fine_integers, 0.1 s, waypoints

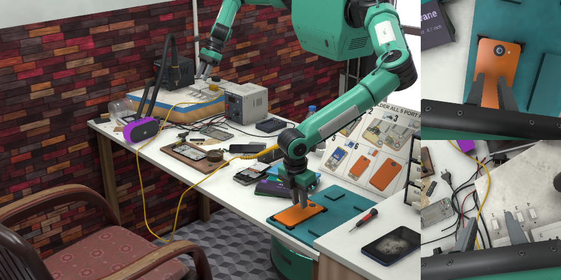R 468 -371 187, 50 4 -87, 8 -100 0, 45. L 584 537 49, -17 -4 -98, -21 98 -1, 22. Base. Camera 1413 1670 872, -39 -83 -40, -89 45 -4
46783,-37145,18711,-30091,-1143,-8054,4547,58395,53733,4858,3184,-29460,388,2239,0,0,0

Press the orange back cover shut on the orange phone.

46515,-37234,18711,-30103,-1132,-7991,4547,57503,51943,8858,3136,-29507,358,3823,-18,-98,-1
